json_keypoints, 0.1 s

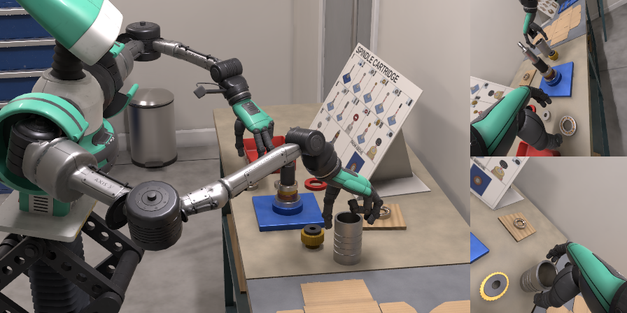R 647 -97 93, 0 0 -100, 92 39 0, 74, tips 15 2 124, 23 92 126, 6 92 126, -10 40 66, -21 40 59. L 416 222 86, 1 0 -100, -74 67 -1, 64, tips 15 -7 124, 23 -86 125, 6 -87 125, -10 -41 66, -21 -39 59. Camera 600 -1528 875, -12 91 -41, 99 12 -2
{"right": {"points": [647.0, -97.0, 213.4, 603.8, -116.0, 93.4, 690.6, -78.9, 93.3], "thumb": [15.1, 2.2, 124.3], "index": [23.5, 91.6, 125.7], "middle": [6.3, 91.5, 125.7], "ring": [-10.2, 39.9, 66.1], "little": [-21.3, 39.5, 59.2]}, "left": {"points": [414.9, 222.5, 205.6, 384.6, 250.4, 85.4, 446.8, 194.3, 85.8], "thumb": [15.3, -7.5, 124.4], "index": [23.4, -85.8, 125.4], "middle": [6.4, -86.7, 125.0], "ring": [-9.9, -40.5, 66.0], "little": [-21.1, -39.3, 59.3]}}

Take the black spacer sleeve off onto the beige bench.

{"right": {"points": [647.6, -97.1, 212.8, 604.3, -116.1, 92.9, 691.0, -79.1, 92.8], "thumb": [15.2, 1.9, 124.3], "index": [23.4, 91.6, 125.7], "middle": [6.3, 91.8, 125.7], "ring": [-10.3, 39.8, 66.0], "little": [-21.0, 39.6, 59.3]}, "left": {"points": [447.3, 210.1, 242.2, 415.4, 236.0, 122.0, 480.7, 183.9, 122.5], "thumb": [15.3, -7.6, 124.4], "index": [23.4, -86.4, 125.4], "middle": [6.4, -86.9, 125.0], "ring": [-10.0, -40.7, 65.2], "little": [-20.6, -38.6, 59.0]}}
